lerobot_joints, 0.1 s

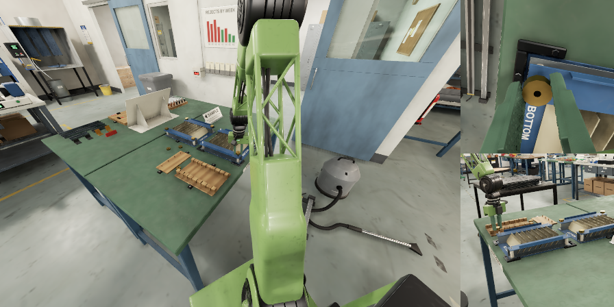R joints 19 26 121 0 33 -167, 656 -209 73, 0 0 -100, 53 85 0, 27. Torso joints 542. Base. Camera 18 156 628, 72 -35 -60, -44 -90 0
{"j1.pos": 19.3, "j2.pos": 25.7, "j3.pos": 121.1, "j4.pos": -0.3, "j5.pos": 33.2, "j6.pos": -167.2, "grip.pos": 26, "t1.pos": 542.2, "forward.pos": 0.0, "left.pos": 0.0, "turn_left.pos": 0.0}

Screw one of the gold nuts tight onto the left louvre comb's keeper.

{"j1.pos": 19.4, "j2.pos": 26.1, "j3.pos": 120.6, "j4.pos": -0.3, "j5.pos": 33.3, "j6.pos": -167.3, "grip.pos": 0, "t1.pos": 542.2, "forward.pos": 0.1, "left.pos": -0.2, "turn_left.pos": 0.0}
